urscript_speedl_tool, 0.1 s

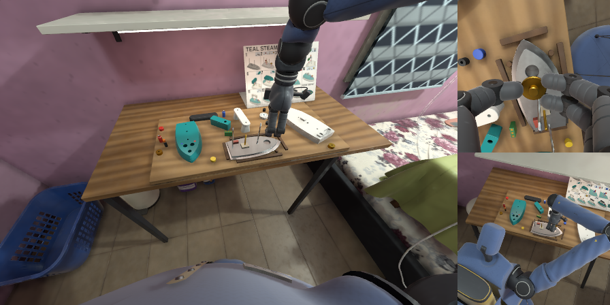R 158 370 450, -1 100 1, -12 1 -99, 22, tips 0 -25 159, 15 19 161, -15 20 160. Base. Head 3 48. Camera 479, 0 74 67, 100 0 0

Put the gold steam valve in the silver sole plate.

speedl(in_tool([0.004, 0.004, 0.125, 0.00, 0.00, 0.00]), a=5)
rq_move(243)
set_thumb([0.000, 0.000, 0.000])
set_index([0.000, 0.000, 0.000])
set_middle([0.000, 0.000, 0.000])
set_base([0.000, 0.000, 0.00])
set_head([0.00, 0.00])
